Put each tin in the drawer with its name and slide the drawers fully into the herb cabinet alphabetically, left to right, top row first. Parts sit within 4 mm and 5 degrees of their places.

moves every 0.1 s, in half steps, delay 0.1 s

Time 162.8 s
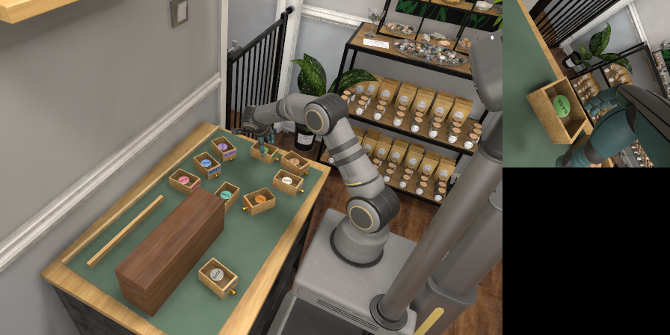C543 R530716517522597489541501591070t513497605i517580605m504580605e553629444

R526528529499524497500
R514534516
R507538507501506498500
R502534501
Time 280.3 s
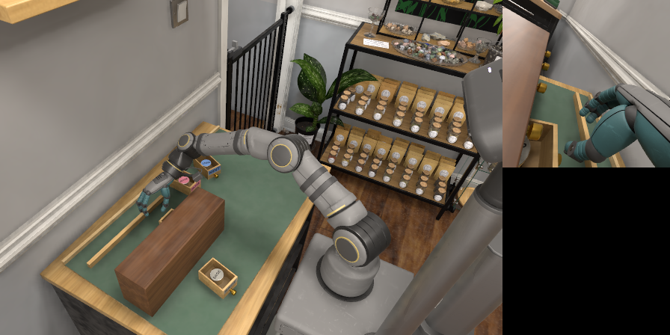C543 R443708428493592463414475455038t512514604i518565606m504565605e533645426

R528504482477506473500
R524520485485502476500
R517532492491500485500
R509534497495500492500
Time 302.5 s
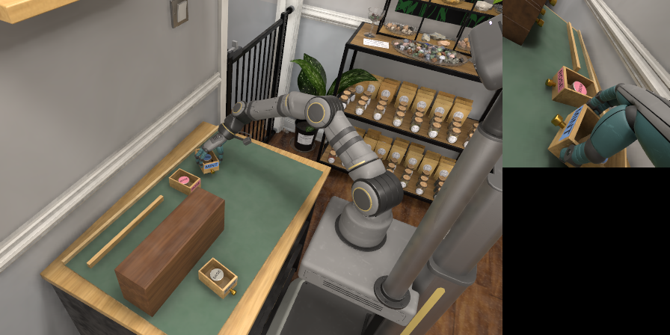C543 R477719495490599493407488465053t513506605i518571605m503572605e561640468

R487490499500548500500
R487490499500548500500
R488490497500546500500
R489490498499546502500
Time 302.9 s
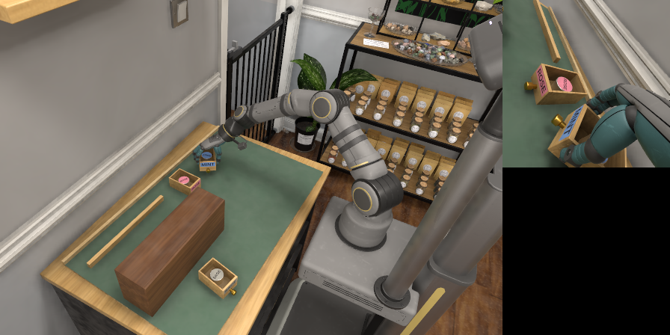C543 R474718494488599496401488493053t513506605i518571605m503572605e562633464

R489490498499548502500
R488492500500548500500
R487490499500548500500
R488492497500546500500
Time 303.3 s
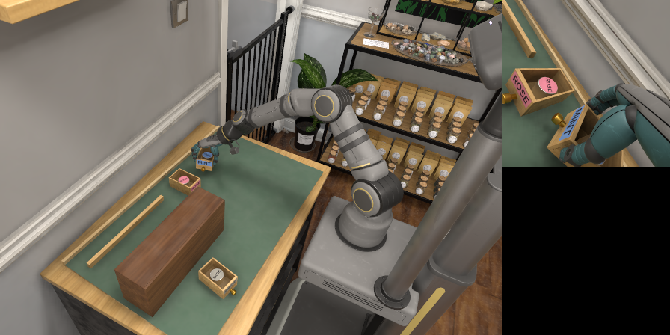C543 R473716494487599499402488518053t513506605i518571605m503572605e561630460

R488492497500546500500
R488492497500546500500
R488492497500548500500
R489492498500548500500
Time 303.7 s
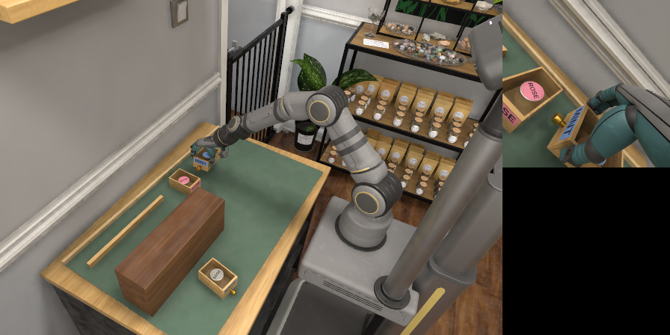C543 R470715494487599502413488547053t513506605i518571605m503572605e553626446

R488492500500548500500
R488492500500548500500
R487490499502548501500
R485488497503548499500
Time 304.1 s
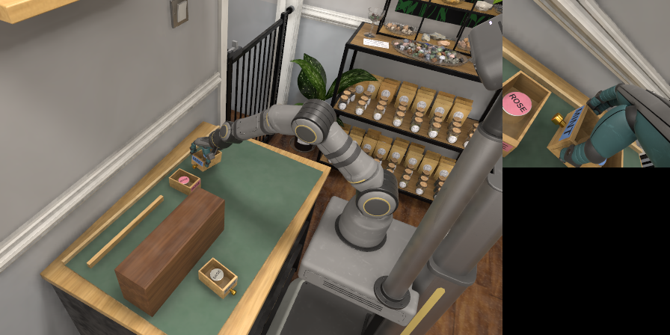C543 R468714494488599505430488571053t513506605i518571605m503572605e541631427

R485490497503546499500
R485490497503546499500
R487490499502548501500
R487492499502548501500
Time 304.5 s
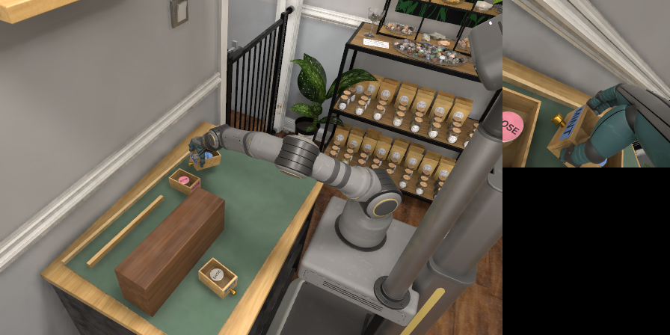C543 R466713493490599508449488585053t513506605i518571605m503572605e534641414

R488494500502548501500
R488494500500548500500
R488494500500548500500
R488494500500548500500
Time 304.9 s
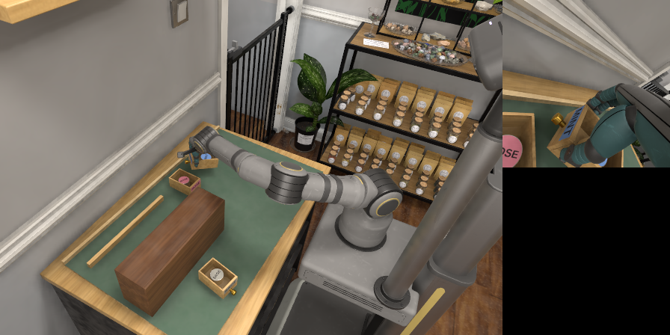C543 R464712493492599511475487596053t513506605i518571605m503572605e530655408

R487494501502548501500
R487494501501546503500
R490496501499542502500
R493496500499534502500
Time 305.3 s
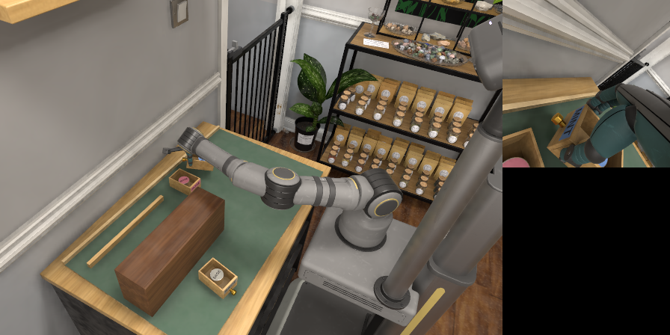C543 R461711493496599513507487599053t513506605i518571605m503572605e528664416

R497498501500524500500
R499496502500514500500
hold
hold
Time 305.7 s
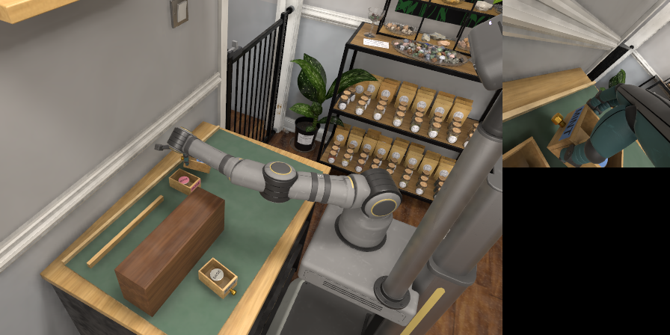C543 R461710493497599514521487597053t513506605i518571605m503572605e528666422

hold
B500501500
B500506500
B500515500
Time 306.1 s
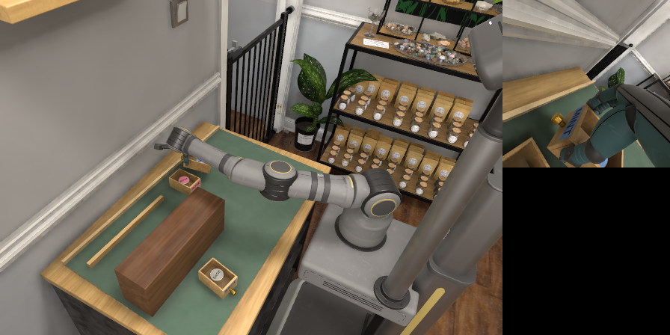C543 R460710492497599513521488597053t513506605i518571605m503572605e527666421

B500527500
B500539500
B500549500
B500557500
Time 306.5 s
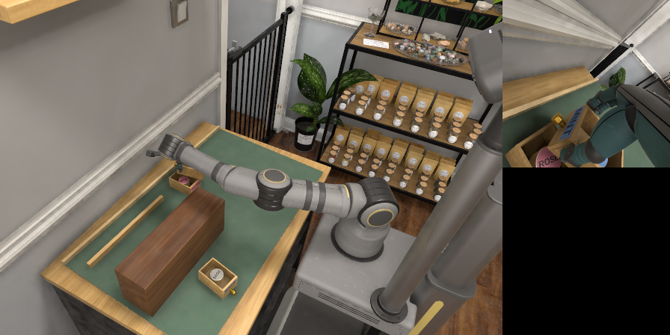C543 R454710479497599513521488597053t513506605i518571605m503572605e521666408

B500563500
B500567500
B499569501
R500500500 B499570501
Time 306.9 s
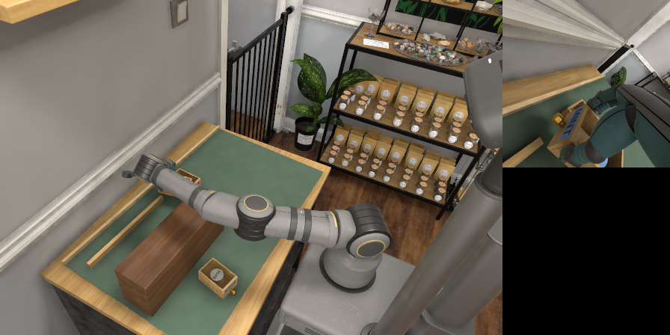C543 R443710458497599513521487597053t513506605i518571605m503572605e512666391

B500568500
B500564500
B500558500
B500550500
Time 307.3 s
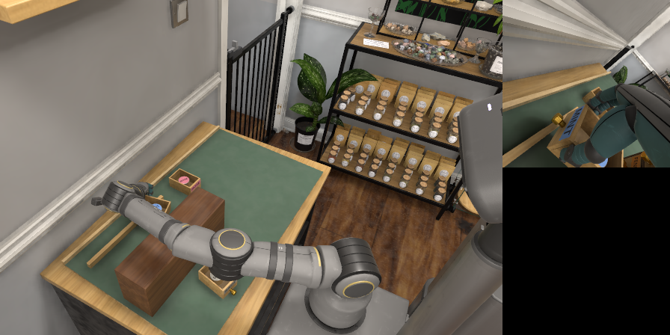C543 R430711430497599513521487597053t513506605i518571605m503572605e497666360

B500541500
B500530500
B500519500
hold
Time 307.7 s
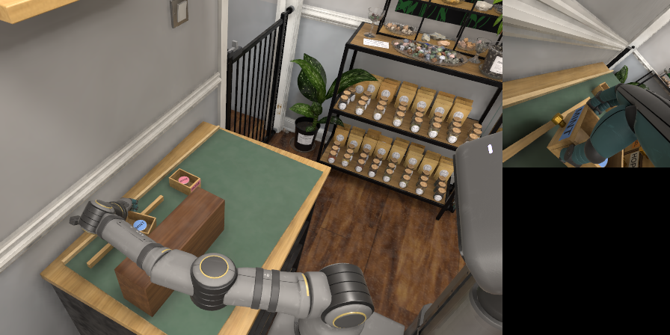C543 R424711418497599514521487597053t513506605i518571605m503572605e491666348

hold
hold
hold
hold
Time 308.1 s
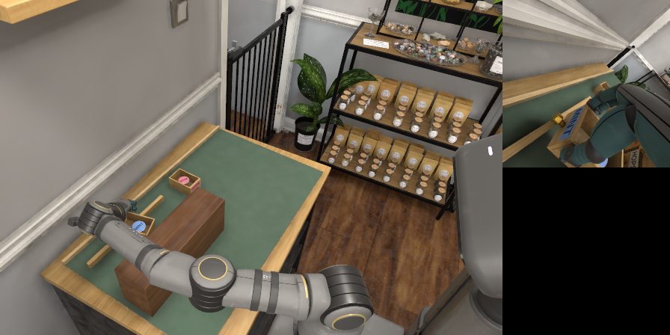C543 R424711418497599513521487597053t513506605i518571605m503572605e491666348

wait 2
R504504500500502500500t500524497i499486499m501492499
R509510501500506500500
R515514503499514502500
R523514505501522503500
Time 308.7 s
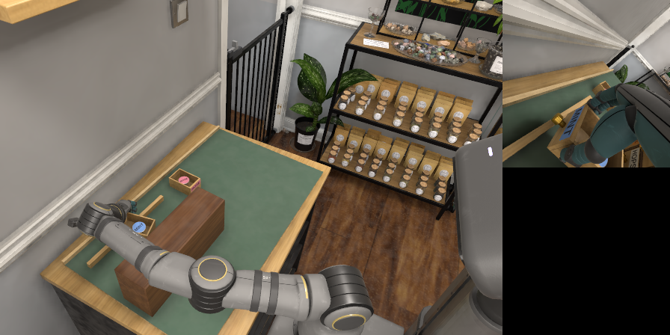C543 R424712418498599513523487597053t513506605i517571605m504572605e491667347

R530510505501528503500
R534506506501530503500
R530502505501524503500
R523500505500518500500
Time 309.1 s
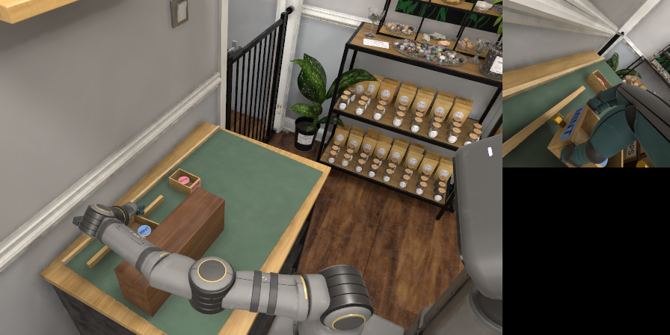C543 R428714419498599514536488592053t513506605i517571605m504572605e491668348

R512498503500510500500
R506498502
hold
hold
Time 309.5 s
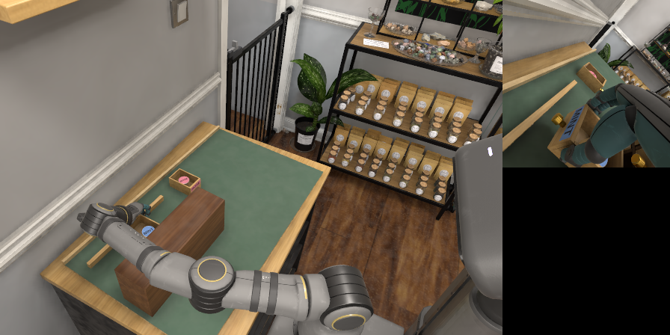C543 R431714419498599514544488589053t512506605i517571605m504572605e491668348

hold
R503500502494502498500
R506498502488506497500
R509498501488506497500
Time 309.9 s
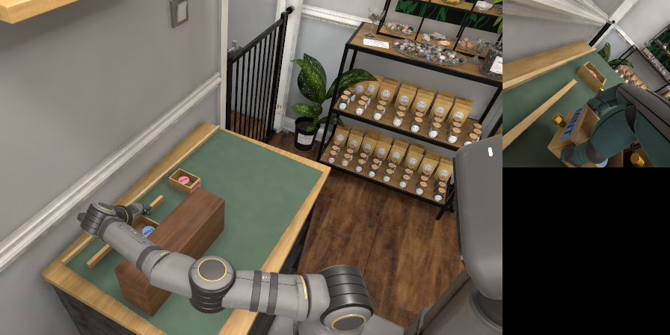C543 R432714419499599512545490589053t512506605i517571605m504572605e491668350

R511496498
R512498493
R512498493
R507494493
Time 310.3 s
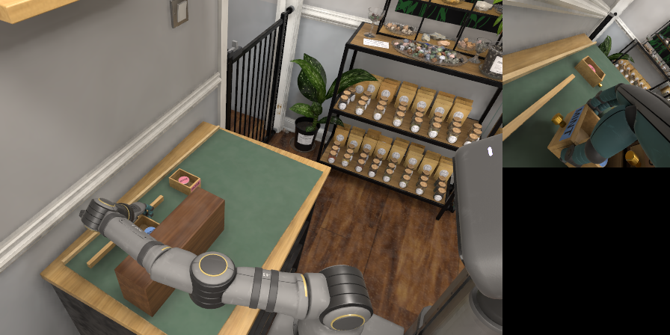C543 R433714418500600509546492588053t512506605i517571605m504572605e491667350

R502492494498500499500
R502496497497504493500
R506504502493510488500t502523497m500491499
R512510503493512486500
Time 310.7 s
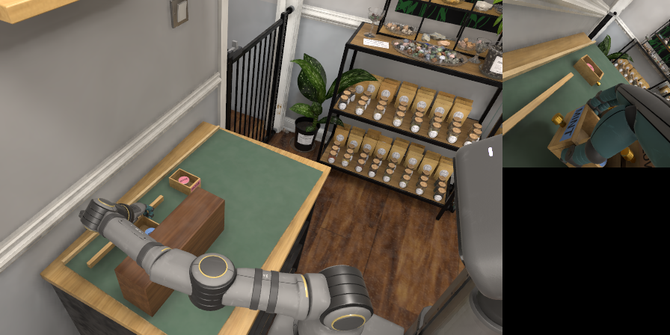C543 R434713417503600507548492588053t512506605i518571605m504572605e491667352

R517512504492512487500
R513506501494508491500
hold
hold
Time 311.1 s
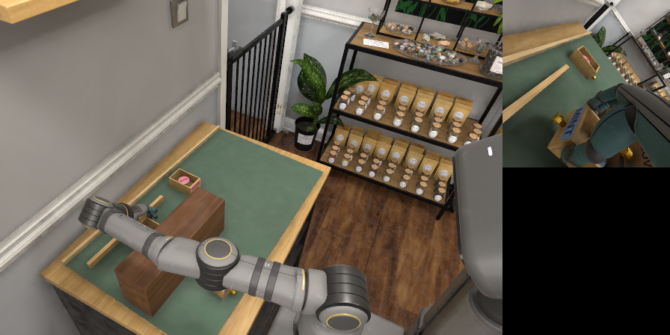C543 R436715417510599503552492585053t512506605i518571605m504572606e493669362

hold
hold
R506500499
R515502495
R530502486
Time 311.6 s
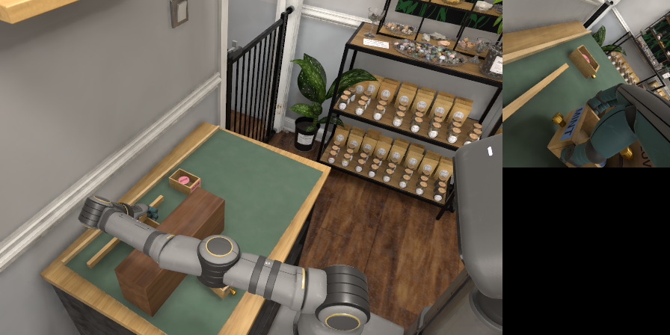C543 R436715417510600503552493585053t513506605i517571605m504572606e492668359

R543500478
R547498476
R540498478
R526500489
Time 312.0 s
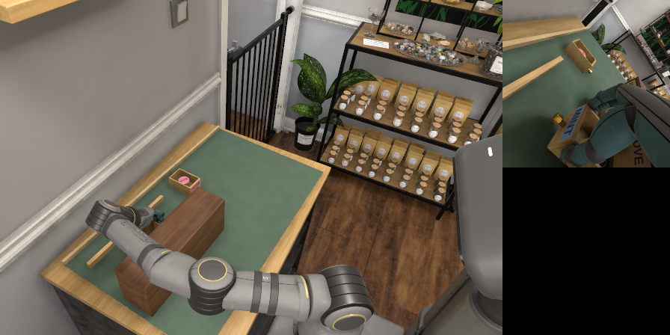C543 R443715414509600503552493585053t513506605i517571605m504572606e491665341

hold
Rt503523497i500485499
hold
hold
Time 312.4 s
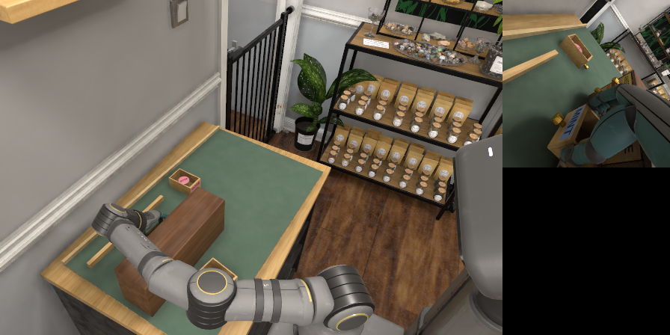C543 R445715413509600503552493585053t513506605i517571605m504572606e491664339

hold
Rt501518498i499489499m500493499
Rt500506500i500496500m500498500
Rt500499500i500501500m500501500
Rt500499500i500501500
Rt500499500i500502500m500502500
Rt500498500i500502500m500503500
Rt500496500i500505500m500505500
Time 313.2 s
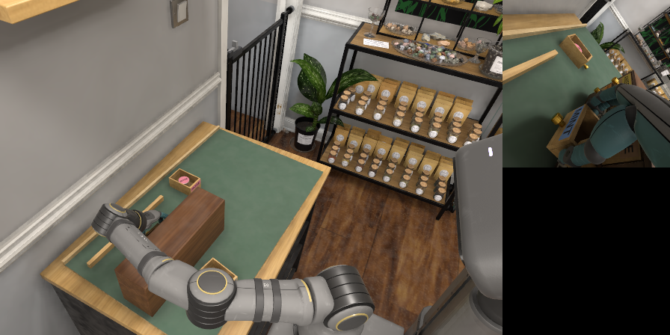C543 R445715413510599503552493585058t514504605i518574606m504575606e491664339

hold
Rt499498500
Rt499499500
R496498502
R481498511
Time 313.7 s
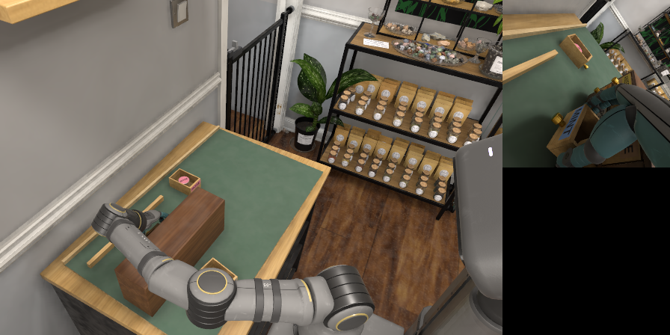C543 R445715413510599503552493585065t513500605i518578606m504578606e491664339

R463500524500498500500
R456502531500490500500
R460504532500480500500
R471504526500468500500
